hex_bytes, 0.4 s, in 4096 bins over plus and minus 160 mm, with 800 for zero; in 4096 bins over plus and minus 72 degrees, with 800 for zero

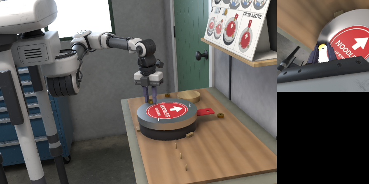R 8 461 1116, 1 100 0, 89 -1 -46, 25. Base. Camera 564, -3 35 94, 100 10 0

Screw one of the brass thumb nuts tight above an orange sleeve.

8008008008027FCD90D2E800800800
